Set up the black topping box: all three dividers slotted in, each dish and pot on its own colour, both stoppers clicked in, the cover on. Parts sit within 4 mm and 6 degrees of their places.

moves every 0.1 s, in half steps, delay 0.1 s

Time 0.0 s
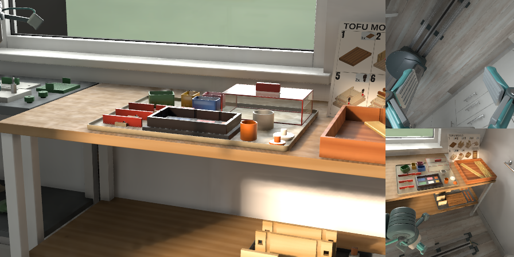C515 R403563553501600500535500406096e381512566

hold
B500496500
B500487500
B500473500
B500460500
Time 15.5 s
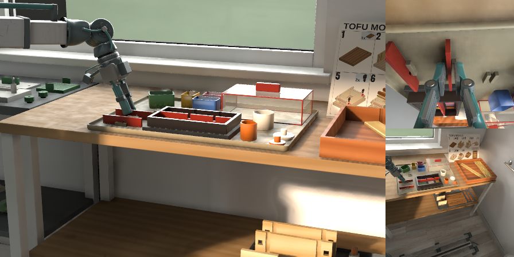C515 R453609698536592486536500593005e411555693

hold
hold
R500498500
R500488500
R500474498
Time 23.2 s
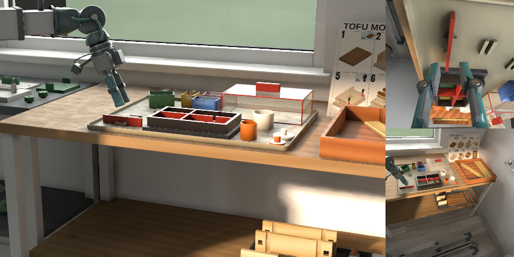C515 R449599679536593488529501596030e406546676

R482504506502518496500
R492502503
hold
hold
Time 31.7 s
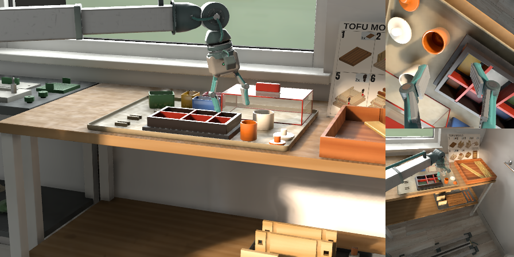C515 R526595650522597491407519470063e490541653

R542508474448452503500
R534506479456460504500
R525504485468472503500
R515504490480482502500
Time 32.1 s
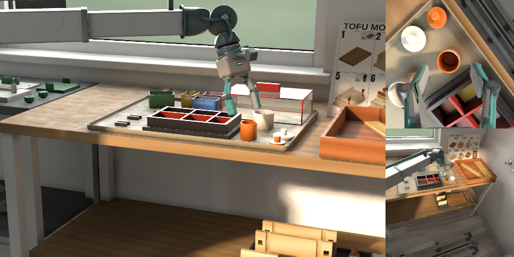C515 R533597646526592471418505442063e494545659

hold
R504502498
hold
hold
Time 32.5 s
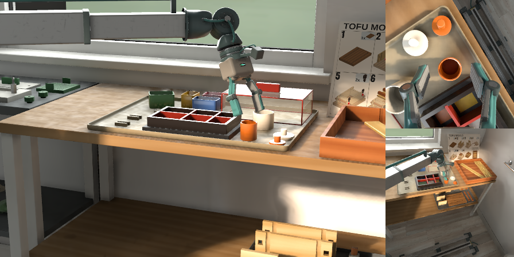C515 R535597645527590466422500438063e495546660

hold
R500508500
R500516502
R500530502
R500540502
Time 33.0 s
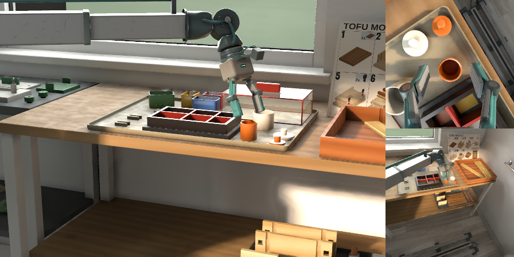C515 R535599645527590466422500438063e495548660

R500538500
R500532500500500502473
hold
hold
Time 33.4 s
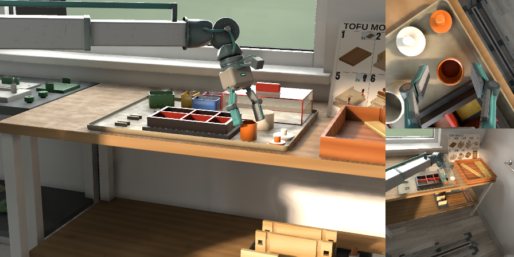C515 R535605645527590466422500438062e495552660

hold
hold
hold
hold
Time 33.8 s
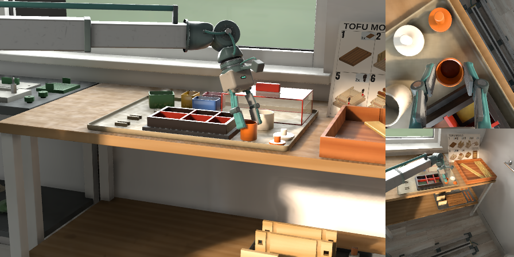C515 R535605645526590466422500438042e495553660

R500492500500500500492
R500480500
R498456502500498500500
R495436507500494500500
R488428519500488500500
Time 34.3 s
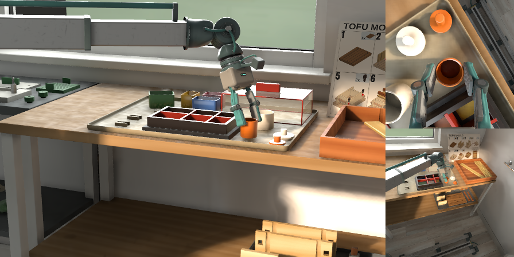C515 R535601645527590467422500437042e495548660

R481430534500478498500
R470448557500464498500
R459468574500452500500
R452484585500446500500
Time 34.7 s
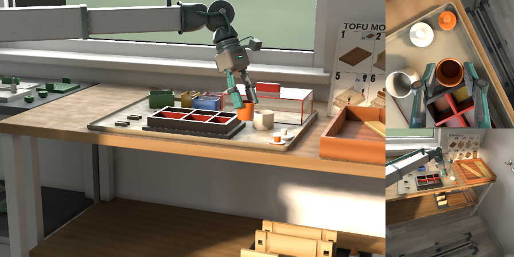C515 R531591651531590471431500427042e487540664

R452496587500446500500
R458508579500452500500
R466518562500460500500
R478524540500474500500
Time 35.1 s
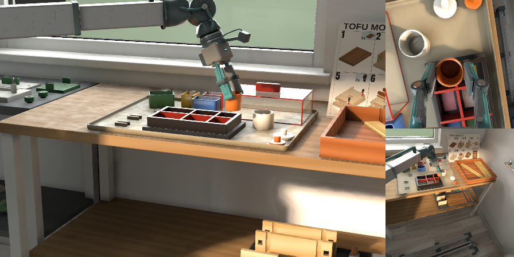C515 R524590665538590480455500411042e477540670

R486524523500484500500
hold
R498508504
hold
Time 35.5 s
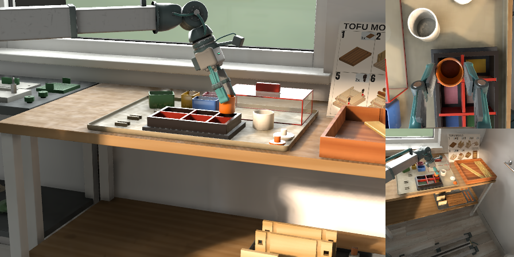C515 R522594669540590484464500407042e475543672

hold
R500500500
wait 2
R500502500
R500506498
R500510498
R500512500
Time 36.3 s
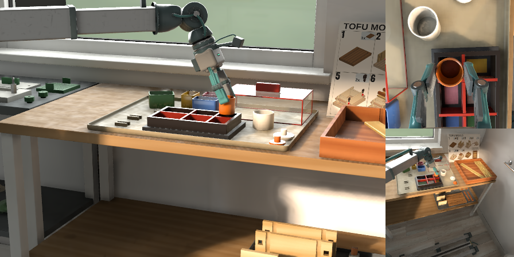C515 R522594669540590484464500407042e475544671

R500514500
R500516500
R500516500
R500516500
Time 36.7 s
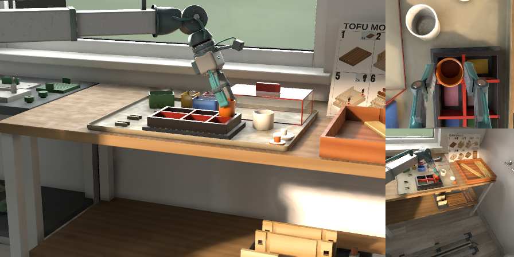C515 R522597669540590484464500407042e475546671

R498516500
R498514500
R500514500
R500514500
